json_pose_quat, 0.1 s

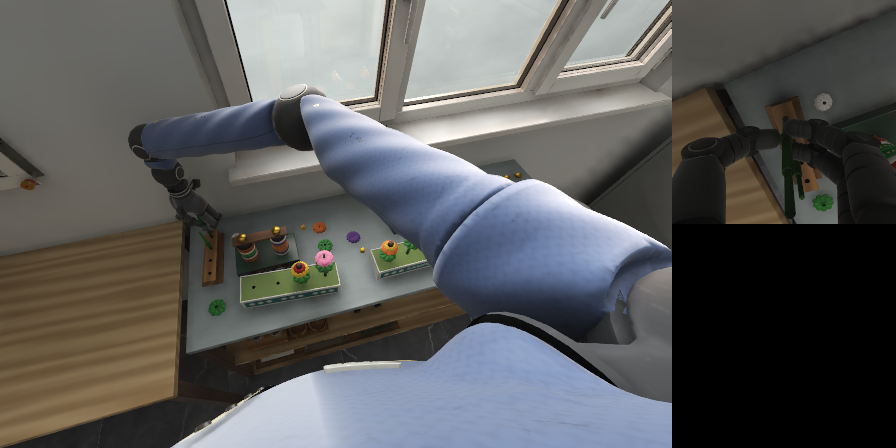R 784 285 841, 0 1 -100, -43 -90 -1, 4, tips 0 -15 159, 15 10 159, -15 13 160. Base. Head -15 55. Camera 128 -19 1652, 55 -15 -82, -26 -97 0
{"arm": {"position": [0.784, 0.285, 0.841], "rotation": [0.003, -0.976, 0.218, 0.001], "gripper": 0.004, "thumb": [0.000, -0.015, 0.159], "index": [0.015, 0.010, 0.159], "middle": [-0.015, 0.013, 0.160]}, "base": [0.000, 0.000, 0.000], "head": [-0.262, 0.960]}

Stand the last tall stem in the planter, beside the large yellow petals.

{"arm": {"position": [0.784, 0.285, 0.848], "gripper": 0.001, "thumb": [0.000, -0.014, 0.158], "middle": [-0.015, 0.010, 0.159]}, "head": [-0.260, 0.959]}
